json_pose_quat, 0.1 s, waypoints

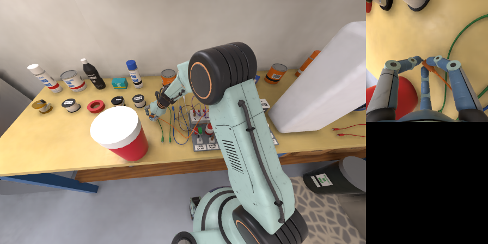R 521 359 43, 18 54 -82, -26 -78 -57, 15, tips 0 -22 146, 12 1 144, -12 1 144. Base. Head -5 55. Camera 40 204 639, 57 -5 -82, -9 -100 0
{"arm": {"position": [0.521, 0.359, 0.043], "rotation": [0.296, -0.942, 0.152, -0.048], "gripper": 0.015, "thumb": [0.000, -0.022, 0.146], "index": [0.012, 0.001, 0.144], "middle": [-0.012, 0.001, 0.144]}, "base": [0.000, 0.000, 0.000], "head": [-0.086, 0.958]}

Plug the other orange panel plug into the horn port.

{"arm": {"position": [0.534, 0.388, 0.028], "rotation": [0.301, -0.945, 0.123, -0.037], "gripper": 0.000, "index": [-0.003, 0.000, 0.136], "middle": [0.004, -0.001, 0.136]}, "head": [-0.097, 0.955]}
